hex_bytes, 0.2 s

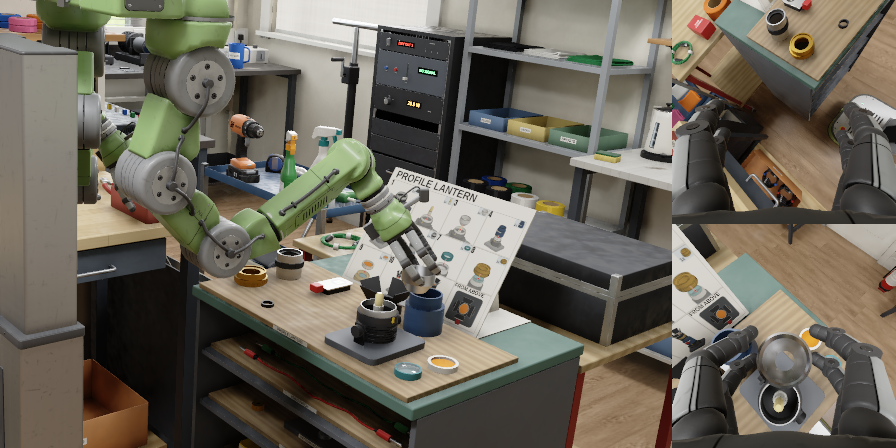R 217 556 1654, 64 77 0, -1 1 -100, 56, tips 18 -36 147, 18 36 146, -18 38 147, -18 -38 147. L -386 543 2027, 63 77 7, -16 22 -96, 126, tips 18 74 147, 18 -74 147, -18 -74 147, -18 74 147. Base. Camera 744, 2 28 96, 100 -8 0

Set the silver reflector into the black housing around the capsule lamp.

6857E66588D78206FA8E480080080080080080080080080080080D800800800800800800800000800800800800800800800800800800800800800800800
